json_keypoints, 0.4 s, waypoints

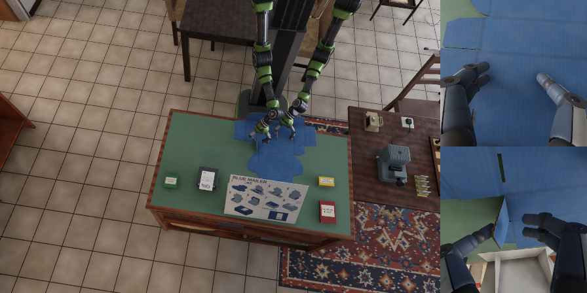R 614 -107 49, 39 7 -92, -4 100 6, 35, tips 0 -32 129, 12 20 131, -12 20 131. L 542 55 22, 58 7 -81, 2 -100 -7, 76, tips 0 47 146, 12 -46 147, -12 -46 146. Base. Camera 1498 -375 1797, -43 1 -90, -9 99 5
{"right": {"points": [566.9, -115.7, 159.7, 614.8, -134.5, 47.8, 612.5, -79.5, 51.2], "thumb": [0.0, -32.3, 129.4], "index": [11.5, 20.0, 130.8], "middle": [-11.5, 19.9, 130.9]}, "left": {"points": [472.5, 46.7, 119.6, 543.3, 6.6, 19.1, 541.2, 102.6, 25.4], "thumb": [0.0, 47.2, 145.6], "index": [11.5, -45.9, 146.7], "middle": [-11.5, -46.5, 146.3]}, "base": [0.0, 0.0, 0.000]}

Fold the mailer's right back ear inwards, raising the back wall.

{"right": {"points": [570.3, -120.5, 158.6, 616.3, -138.1, 46.6, 615.0, -90.5, 48.7], "thumb": [0.0, -32.7, 129.4], "index": [11.5, 12.0, 130.8], "middle": [-11.5, 11.9, 130.9]}, "left": {"points": [471.2, 49.1, 103.8, 539.9, 9.8, 2.3, 539.0, 102.6, 8.4], "thumb": [0.0, 47.4, 146.5], "index": [11.5, -45.9, 147.0], "middle": [-11.5, -39.3, 148.2]}, "base": [0.1, 0.0, 0.000]}
